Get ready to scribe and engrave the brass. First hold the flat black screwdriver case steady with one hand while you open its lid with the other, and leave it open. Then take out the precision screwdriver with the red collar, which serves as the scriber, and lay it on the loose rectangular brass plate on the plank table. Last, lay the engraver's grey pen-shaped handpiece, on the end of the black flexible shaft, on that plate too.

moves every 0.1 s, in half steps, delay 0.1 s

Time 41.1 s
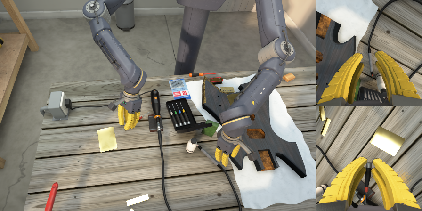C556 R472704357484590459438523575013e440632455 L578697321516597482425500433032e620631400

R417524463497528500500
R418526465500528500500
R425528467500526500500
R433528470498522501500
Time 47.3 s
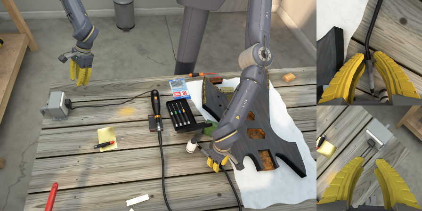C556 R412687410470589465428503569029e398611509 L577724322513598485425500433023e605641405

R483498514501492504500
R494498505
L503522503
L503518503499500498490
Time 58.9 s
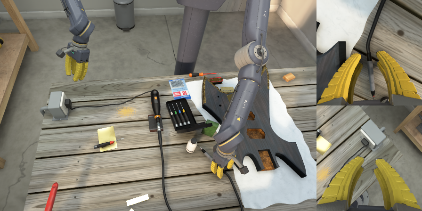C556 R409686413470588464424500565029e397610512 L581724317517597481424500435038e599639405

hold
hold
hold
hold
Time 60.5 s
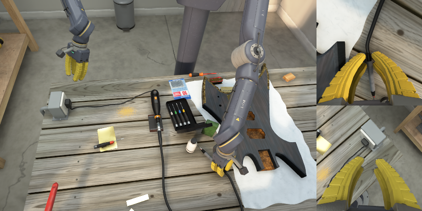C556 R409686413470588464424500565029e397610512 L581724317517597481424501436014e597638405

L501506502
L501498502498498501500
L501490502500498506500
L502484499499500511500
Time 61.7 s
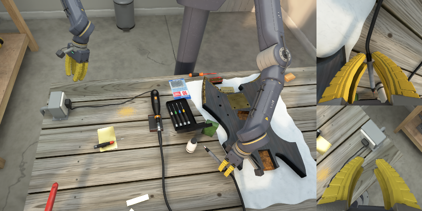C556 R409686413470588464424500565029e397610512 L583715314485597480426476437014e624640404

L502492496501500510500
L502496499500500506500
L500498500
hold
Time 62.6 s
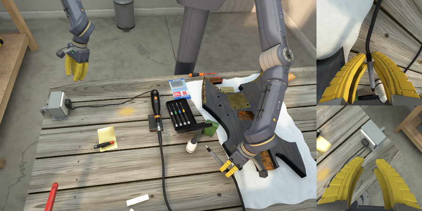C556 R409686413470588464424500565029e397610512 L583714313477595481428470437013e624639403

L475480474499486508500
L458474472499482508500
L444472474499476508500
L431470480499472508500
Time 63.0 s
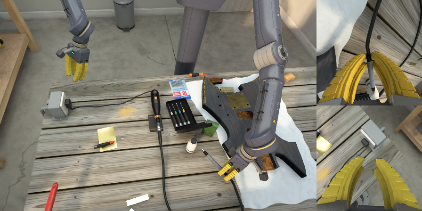C556 R409686413470588464424500565029e397610512 L576709308473594478437466430013e613634401

L422472488500470506500
L415476498500470506500
L407476505500472506500
L407480513500474503500
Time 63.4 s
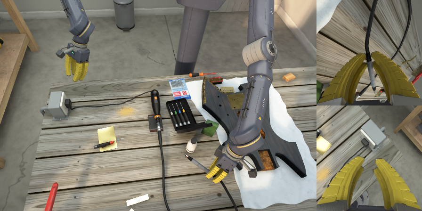C556 R409686413470588464424500565029e397610512 L559704306474593473455463418013e602631402

L405480517498478501500
L406484525498482501500
L408488528501484502500
L409488535501486502500
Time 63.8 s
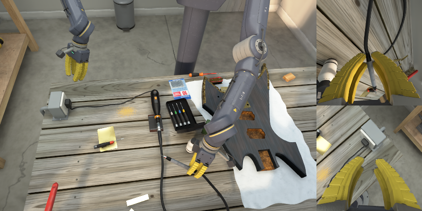C556 R409686413470588464424500565029e397610512 L542700309478592469468463413013e594631403

L409488540500488500500
L414492547502492499500e450490516
L412494551503494497500
L418498551503494497500
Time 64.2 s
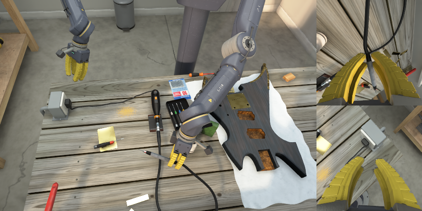C556 R409686413470588464424500565029e397610512 L523699317480593468476464410013e583630406

L424504553503496497500
L431514555505496496500
L439520554503496495500
L452528551500496494500
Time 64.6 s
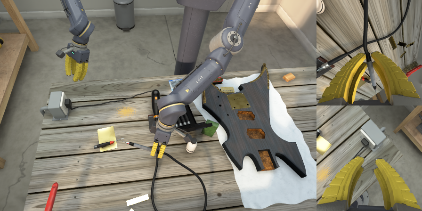C556 R409686413470588464424500565029e397610512 L505700329485594470479467408013e568629413

L462534545499496496500
L474538538499496496500
L480540532499496496500
L489538525498498494500
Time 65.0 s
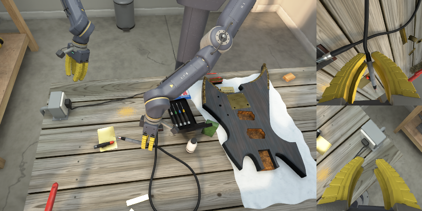C556 R409686413470588464424500565029e397610512 L497707338489594469480467408013e562633418

L495536519496498495500
L497528515497498497500
L499520511499498498500
L498510507
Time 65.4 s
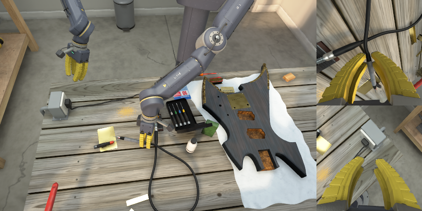C556 R409686413470588464424500565029e397610512 L496714342492594467481466408013e560636420

hold
hold
hold
L493498504
L484498509500498503500
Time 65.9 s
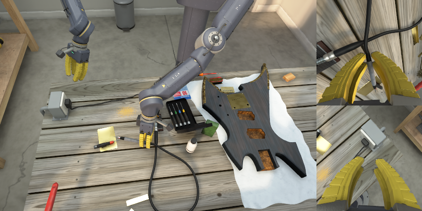C556 R409686413470588464424500565029e397610512 L496715343493594467481466408013e560637421

L472496516499498508500
L462496524499498511500
L454496529499498514500
L445496534497498515500e501508502
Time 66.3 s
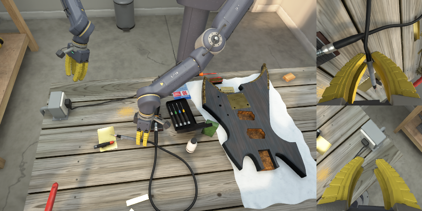C556 R409686413470588464424500565029e397610512 L491715346489593466484465408013e560638421

L443498532497498515500
L445502531497498515500
L445506531494498515500
L446510529493498514500
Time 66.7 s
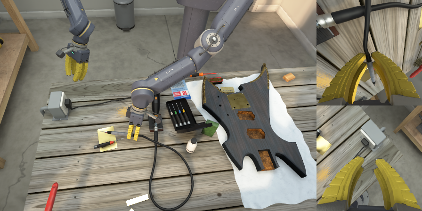C556 R409686413470588464424500565029e397610512 L478715353479591464490461408013e559640423

L452514524493496514500
L459514519495496512500
L468514514495498510500
L475514511494500508500
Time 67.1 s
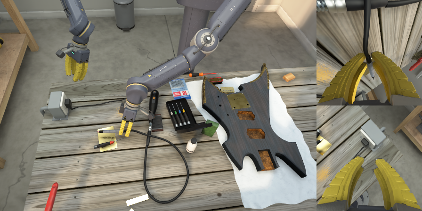C556 R409686413470588464424500565029e397610512 L469718358472587459496456410013e554642428

L481514508495500507500
L488514505497498505500
R500500500 L491510502
L494506502498500501500
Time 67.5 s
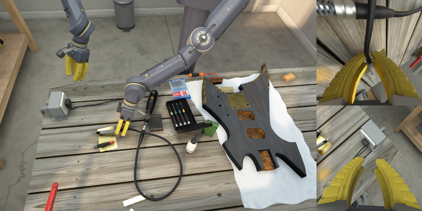C556 R409686413470588464424500565029e397610512 L465720359469585456499454411013e552643431

hold
hold
hold
L500502500500498500510
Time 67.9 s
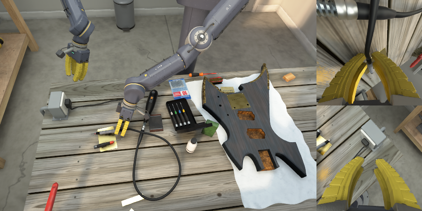C556 R409686413470588464424500565029e397610512 L465721360469584456499453412013e551643432

L500502500500498500508
hold
hold
L498502501
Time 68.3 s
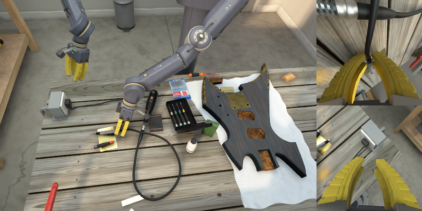C556 R409686413470588464424500565029e397610512 L465721359469584455499453412021e550643432

hold
L500504503500500500505
hold
hold
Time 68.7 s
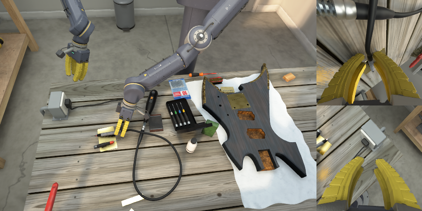C556 R409686413470588464424500565029e397610512 L465720359469584455499453412024e550643432

L498506504501500502500
hold
hold
L500504506501500502503
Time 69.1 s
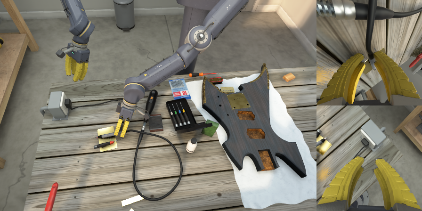C556 R409686413470588464424500565029e397610512 L465720359469584455499453412025e550643432

L501500507
L502496509
L503488510
L507476512
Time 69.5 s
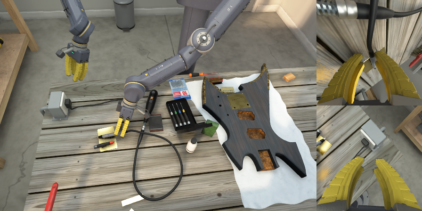C556 R409686413470588464424500565029e397610512 L465719361469584456499453412032e555645429

L512464514e550500460
L518454519502500499500
L528446524500500497500
L541444531500502494500
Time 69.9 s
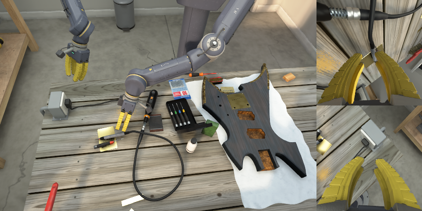C556 R409686413470588464424500565029e397610512 L469710365469584455499453412032e566645421

L555446537499504490500
L566448541501506486500
L576448546501506483500
L582450548501508483500e570480462
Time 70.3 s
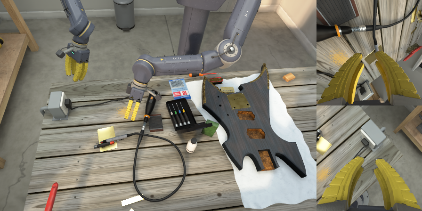C556 R409686413470588464424500565029e397610512 L482698373475586456492453412032e582644413

L585450548500508482500
L590454547500508482500
L592458548502510480500
L598462548500510479500
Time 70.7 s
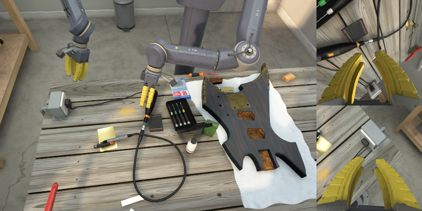C556 R409686413470588464424500565029e397610512 L500689384482588457481454414032e597639406

L602464547498510479500
L604466546498512479500
L607468543500512479500
L603470541500512479500
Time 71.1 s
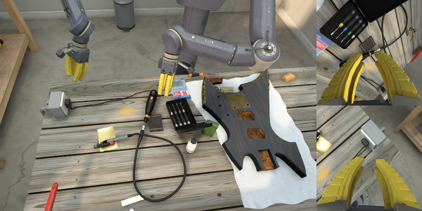C556 R409686413470588464424500565029e397610512 L522681394490589456467455417032e611631401

L597472541499512480500
L582476535499510483500
L563482525500506487500
L538488515501502492500
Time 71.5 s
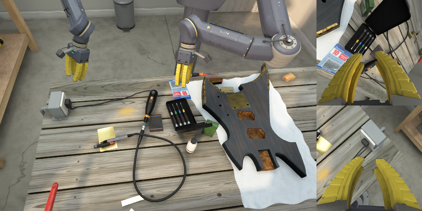C556 R409686413470588464424500565029e397610512 L539676401496589455457458420032e622622398

L519494507502500493500
hold
hold
hold
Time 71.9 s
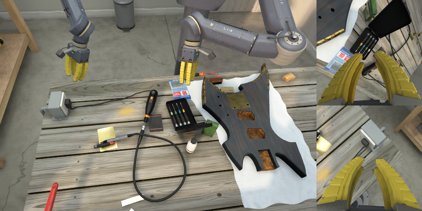C556 R409686413470588464424500565029e397610512 L541675402499589455456459420032e622620397

L494502500499506498503
L490504501499510496506
R503500497 L482508500499516493500
R506502492502502499500 L473510499499524490510e480522504
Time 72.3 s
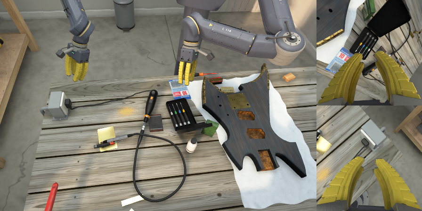C556 R409686413470588464424500565029e398610512 L539676402498589455449460424039e620620397

R519504482502506493500e507496471 L464512501500530487500e474528506
R531508469502510490500 L460514502498534486500
R547510450503514485500 L459514501498536486500
R561516438506518479500 L459514501498536486506
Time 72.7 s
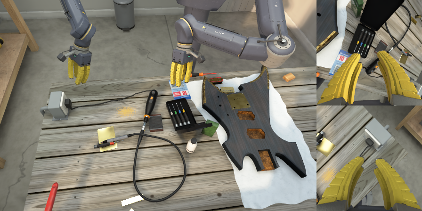C556 R415688407474591468429504570029e400611503 L531679402497589455429466438044e614626399

R570516431506520476500 L459514501498536486500
R573516428506520476500 L459514501500538487500
R573516425505520478500 L459514501500538487500
R573518425505520478500 L459514501497536487506
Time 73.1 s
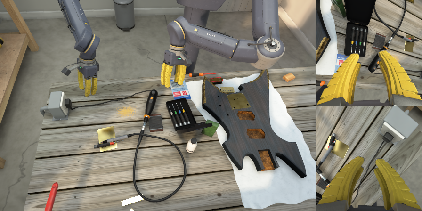C556 R431691392485596475441512580029e409616485 L523682402494590456412475460051e607630400

R573516428505522475500 L457514502497536487500
R572516427505522475503 L459516501498536486500e469524513
R573516425505522478500 L459514501498536486500
R574518427505520478500 L459514501498536486506
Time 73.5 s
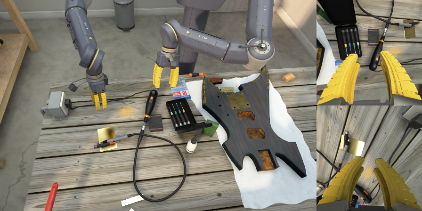C556 R446695376499598481458517589029e421621469 L514685402493590457402485485058e600634403

R574516427503520476500 L459514501498536486500
R570518428503520476500 L459516501500536487500
R564520433503520479500 L463520503498534488500
R555524441503518482500 L467526504498530488500
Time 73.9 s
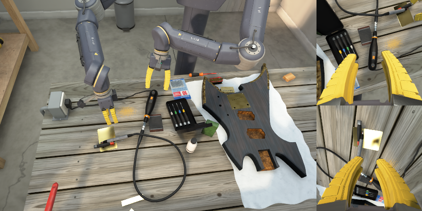C556 R461699362513598484474519595034e437627455 L505689403491590458401495511065e594636405

R538532452502512487500 L476540509498524491500
R522540464501508492500 L483554511499516496500
R509544477 L496564514500508497500e501550523
R500540484 L500564516500504500500
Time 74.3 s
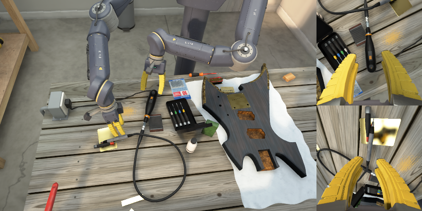C556 R467707354519597485482519597034e451631447 L501699405491591459403500523065e591643409

R495530491 L503554513
R498520494 L502538509
L501520504
hold
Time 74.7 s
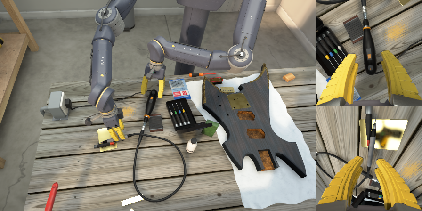C556 R466711352519597484482519597034e455633445 L502708407490591459403500524065e592649412

hold
L500500500
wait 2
R500504500 L500506497
R502510499500500500496 L498512494
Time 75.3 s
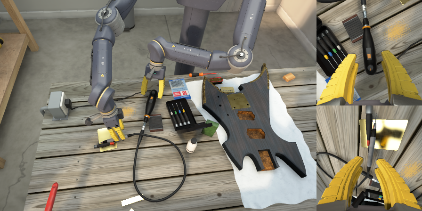C556 R466711352519597484482519596034e455633445 L502708407490591459403500524065e592649412

R503518497 L497522490
R505524496 L497530487
R505528496 L497538484
R507530496500500500491 L496540483500500500490
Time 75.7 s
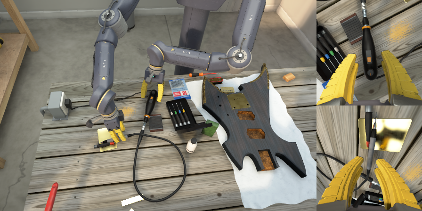C556 R467715352519597484482519596031e458635444 L501713404490591459403500523065e592651413

R507530496 L496536483
R506526498500500500484 L496530485500500500470
R503516497 L498520491
R502508499 L499512496
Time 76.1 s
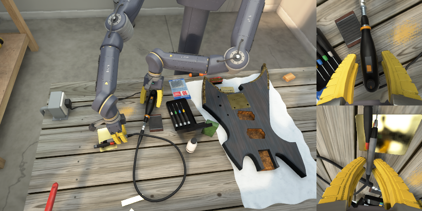C556 R468721351519597485482519597014e465637442 L500720401491591459403500523063e591654415

hold
hold
R497500500500500500496
hold
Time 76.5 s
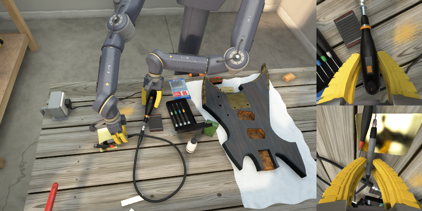C556 R468721351519597484482519596013e466637442 L500721401490591459403500523043e591655415

R498498501 L500504497500500500492
hold
R498494504 L503502497500502500500
R497490505 L506502498
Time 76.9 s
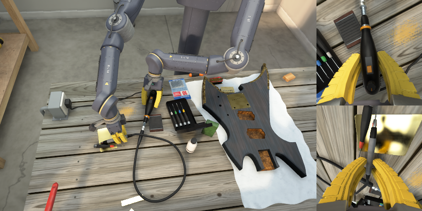C556 R468721351519597484482519597013e466637442 L500721401490590458403500524043e591655415

R491490511500500500500 L507502496503502500500
R487492516500502500500 L509502498503504500500
R484496519 L510502497502506499500
R479498518500502500500 L510502497500506500500
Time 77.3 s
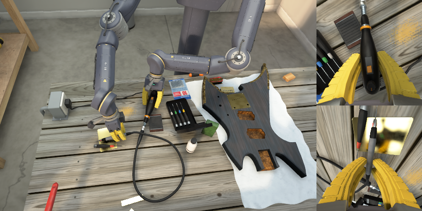C556 R466719354518597484483519597013e456638446 L502721400489590459404500527043e593655414

R475500513 L512502495
R472502510500502500500 L513502497502506499500
R471504506 L513502497502506499500
R473506502500502500500 L512502498502506499500
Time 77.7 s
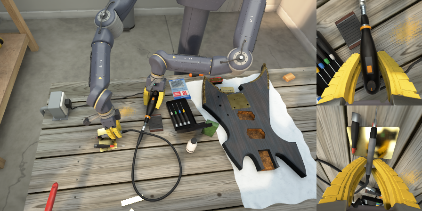C556 R460720356518597484484519597013e452638449 L503721400487590459404500529043e595654414

R480508501 L512502498502506499500
R484508500500502503500 L510502499502506499500
R490508501 L510502499
R494506500
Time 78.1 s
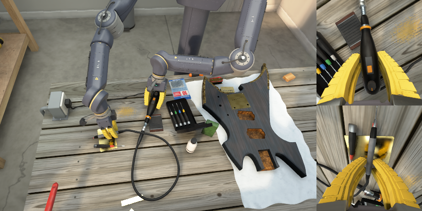C556 R457721356517597483486519597013e453638448 L504721399487591460405500531043e596654413

R497506500
hold
hold
hold
